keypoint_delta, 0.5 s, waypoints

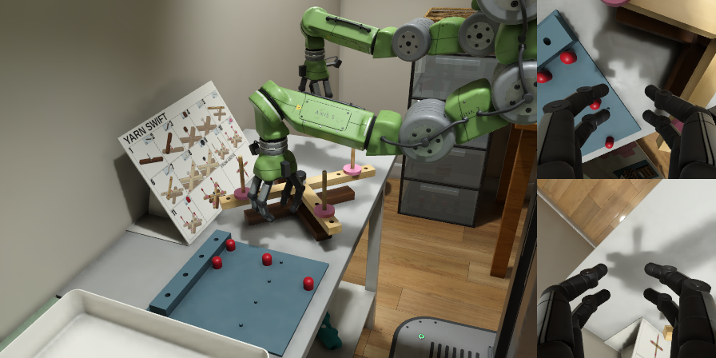R 119 559 1439, 0 100 0, 42 0 -91, 45, tips 19 -30 147, 18 30 147, -18 30 146, -18 -30 146. L -11 602 922, 1 100 0, 83 -1 55, 43, tips 19 30 146, 18 -30 147, -18 -30 147, -18 30 147. Base. Camera 703, -3 49 87, 100 5 0

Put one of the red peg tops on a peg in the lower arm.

R501499499497500504501500496i500500500m500500500r500499500 L488517414501500503495499495i500500500m500500500r500500500 B500500500
